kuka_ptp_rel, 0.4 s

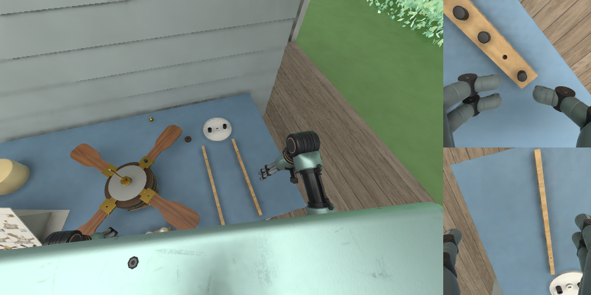R joints -9 10 119 10 -109 -85, 357 -270 247, 0 0 -100, 0 100 0, 126, tips 0 -75 146, 12 74 147, -12 74 147. L joints -40 44 93 43 -54 -33, 173 466 81, -3 -2 -100, -81 58 2, 32, tips 0 25 130, 12 -24 131, -12 -24 131. Torso joints 932. Base. Camera 117 -5 917, 50 -5 -86, -10 -99 0

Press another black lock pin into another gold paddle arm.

R: PTP_REL {A1 -0.03, A2 -0.03, A3 0.06, A4 -0.05, A5 -0.02, A6 -0.01}
L: PTP_REL {A1 -0.47, A2 0.01, A3 -1.80, A4 0.18, A5 2.41, A6 -0.85}
